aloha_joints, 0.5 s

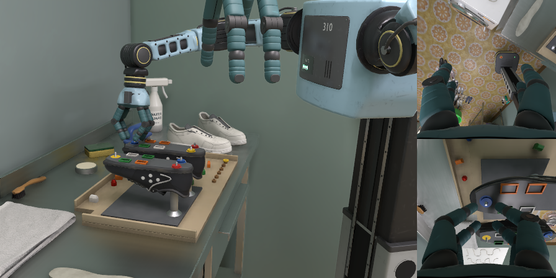R joints 81 62 -92 94 90 -72 -122, 509 -296 1081, 8 15 -99, -89 45 0, 28, tips 19 -22 131, 19 22 131, -19 18 130, -19 -18 130. L joints -11 128 20 93 -52 93 -75, 430 388 1361, 0 0 -100, 0 -100 0, 112, tips 19 66 131, 19 -66 131, -19 -66 131, -19 66 131. Torso joints 889. Base. Camera 574 853 1413, -23 -93 -28, -97 23 3
[-0.184, 2.241, 0.353, 1.626, -0.907, 1.630, -1.308, 1.00, 0.019, 0.066, 0.131, 0.019, -0.066, 0.131, -0.019, -0.066, 0.131, -0.019, 0.066, 0.131, 1.408, 1.085, -1.599, 1.638, 1.575, -1.257, -2.137, 0.25, 0.019, -0.022, 0.131, 0.019, 0.022, 0.131, -0.019, 0.018, 0.130, -0.019, -0.018, 0.130, 0.889, 0.000, 0.000, 0.000]

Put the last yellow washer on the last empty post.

[-0.184, 2.240, 0.353, 1.627, -0.907, 1.630, -1.308, 1.00, 0.019, 0.066, 0.131, 0.019, -0.066, 0.131, -0.019, -0.066, 0.131, -0.019, 0.066, 0.131, 1.385, 1.427, -1.583, 1.944, 1.567, -1.266, -2.176, 0.25, 0.019, -0.022, 0.131, 0.019, 0.022, 0.131, -0.019, 0.022, 0.131, -0.019, -0.021, 0.130, 0.889, 0.000, 0.000, 0.000]
